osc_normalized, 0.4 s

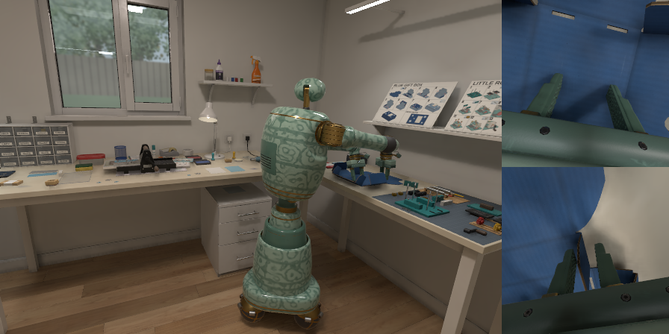R 622 -119 44, 8 -2 -100, -2 -100 2, 26. L 506 -27 17, -1 -38 -93, -100 2 0, 60. Base. Camera -795 -1231 501, 40 88 -26, 91 -40 4

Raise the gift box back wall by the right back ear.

[0.000, -0.001, 0.002, 0.000, 0.000, 0.000, 0.64, 0.000, 0.000, 0.000, 0.000, 0.000, 0.000, -0.09, 0.000, 0.000, 0.000]
